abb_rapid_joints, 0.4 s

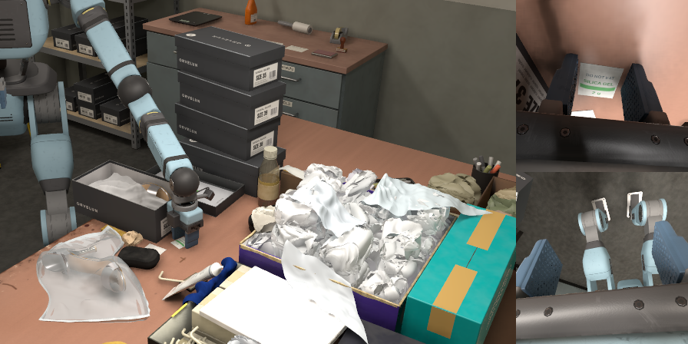R joints 75 11 -78 98 -103 101 -95, 508 44 349, 0 0 -100, 0 -100 0, 94. L joints 47 23 -14 29 27 -76 106, 715 541 12, 0 0 -100, 87 50 0, 46. Torso joints 387. Camera 2137 363 963, -86 23 -46, 23 97 4
T_ROB_R: MoveAbsJ [75.0,10.8,-77.8,98.4,-103.5,101.1,-95.4], vmax, fine, tool0;
T_ROB_R: g_MoveTo 94.0;
T_ROB_L: MoveAbsJ [46.6,22.8,-14.4,29.0,26.9,-76.0,106.1], vmax, fine, tool0;
T_ROB_L: g_MoveTo 46.4;
Set_torso [387.1];

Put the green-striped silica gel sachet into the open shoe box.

T_ROB_R: MoveAbsJ [75.0,10.7,-77.8,98.0,-103.5,101.1,-95.5], vmax, fine, tool0;
T_ROB_L: MoveAbsJ [47.7,22.3,-14.5,26.2,26.9,-74.8,105.3], vmax, fine, tool0;
T_ROB_L: g_MoveTo 34.1;
